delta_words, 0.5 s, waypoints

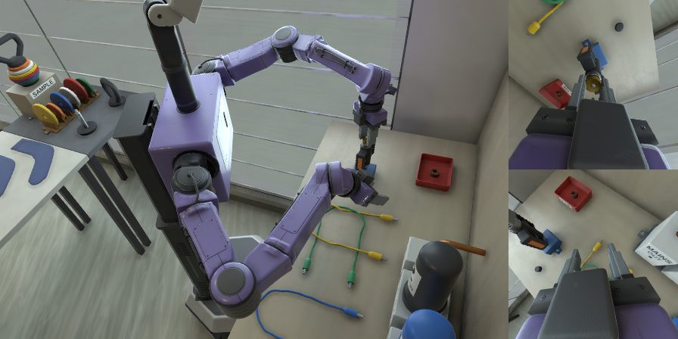R 218 813 641, 64 71 30, 42 0 -91, 52. L 238 801 849, 0 100 0, -44 0 90, 28. Base. Camera 1838, -10 72 69, 99 14 0

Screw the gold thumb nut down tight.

R right 0 L right 0 cw 68 close 18 B500500500
